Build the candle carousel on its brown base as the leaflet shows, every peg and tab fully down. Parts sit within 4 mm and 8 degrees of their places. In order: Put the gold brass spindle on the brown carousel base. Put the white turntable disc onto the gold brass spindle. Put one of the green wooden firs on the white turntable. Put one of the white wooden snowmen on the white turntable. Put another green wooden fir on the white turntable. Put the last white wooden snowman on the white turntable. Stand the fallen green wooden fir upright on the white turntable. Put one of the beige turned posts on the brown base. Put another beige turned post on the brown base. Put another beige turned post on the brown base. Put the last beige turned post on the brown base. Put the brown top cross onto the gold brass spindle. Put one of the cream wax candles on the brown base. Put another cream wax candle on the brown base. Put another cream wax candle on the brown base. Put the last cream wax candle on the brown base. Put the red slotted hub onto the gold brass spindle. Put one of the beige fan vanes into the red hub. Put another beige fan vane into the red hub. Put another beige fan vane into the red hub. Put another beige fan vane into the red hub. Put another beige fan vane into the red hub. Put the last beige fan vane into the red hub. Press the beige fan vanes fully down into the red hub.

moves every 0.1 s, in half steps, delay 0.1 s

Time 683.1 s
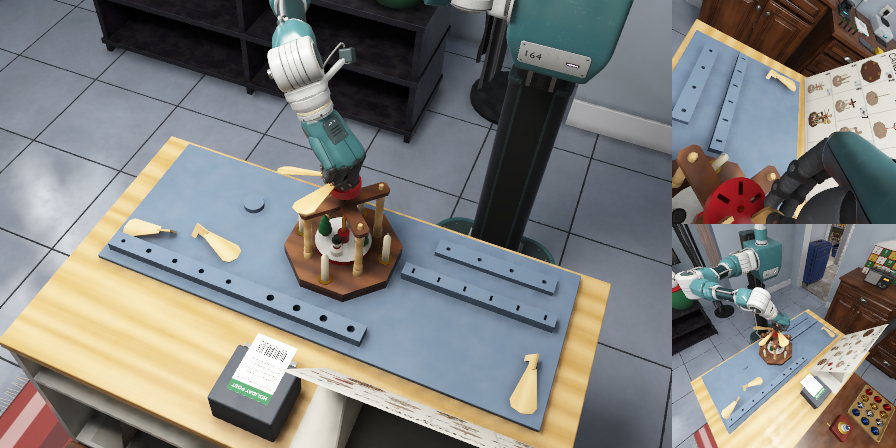C551 R507722459494600506571509430000t515538624i523552625m506553625r490543556l478542551e488676551

R503502500
R503504500
R504498502
hold
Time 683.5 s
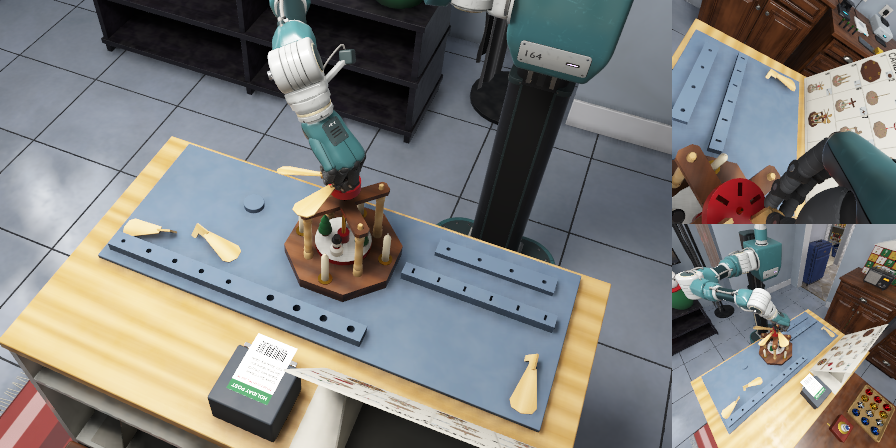C551 R507723459494600506571509430000t515539624i523552625m506553625r490543556l478542551e488676551

hold
hold
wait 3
R504500499
R507498496499498498500
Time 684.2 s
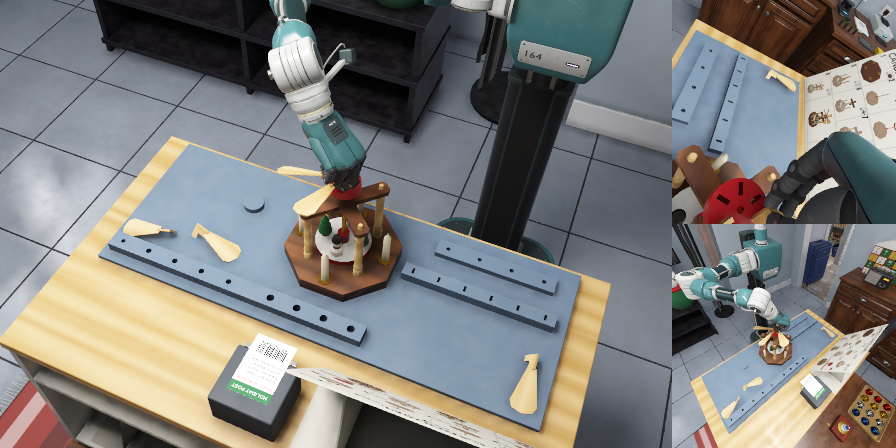C551 R507723459494600506571509430000t515538624i523552625m506553625r490543556l478542551e488676551

R509500498497498497500
R507500499495498494500
R503502503489496491500
R498502507484496485500
